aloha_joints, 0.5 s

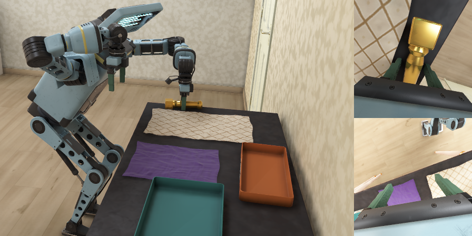R joints 46 119 19 121 131 -99 36, 336 -379 244, 0 0 -100, 0 100 0, 110. L joints 131 20 -96 93 95 -85 89, 527 52 17, 0 0 -100, -28 96 0, 60. Torso joints 279. Base. Camera 952 -1958 827, -20 90 -39, 97 24 5
[2.285, 0.346, -1.676, 1.625, 1.663, -1.491, 1.552, 0.54, 0.805, 2.075, 0.331, 2.113, 2.281, -1.722, 0.634, 1.00, 0.279, 0.000, 0.000, 0.000]

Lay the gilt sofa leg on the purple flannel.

[2.300, 0.346, -1.693, 1.644, 1.673, -1.476, 1.568, 0.18, 0.809, 2.078, 0.333, 2.109, 2.285, -1.726, 0.633, 1.00, 0.277, 0.000, 0.000, 0.000]
